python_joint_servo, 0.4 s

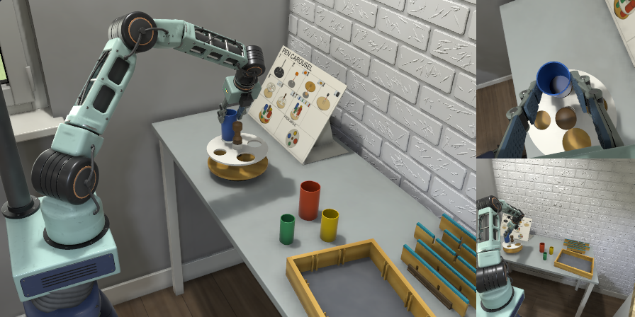R joints -40 44 -33 81 62 66 78, 573 343 187, 0 54 -84, 100 -2 -1, 50. Torso joints 432. Base. Camera -19 -1025 958, 35 77 -53, 91 -41 0
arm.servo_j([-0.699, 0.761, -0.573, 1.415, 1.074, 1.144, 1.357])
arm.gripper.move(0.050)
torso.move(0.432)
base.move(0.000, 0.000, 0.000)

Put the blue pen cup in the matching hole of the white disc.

arm.servo_j([-0.694, 0.771, -0.565, 1.419, 1.082, 1.134, 1.344])
arm.gripper.move(0.043)
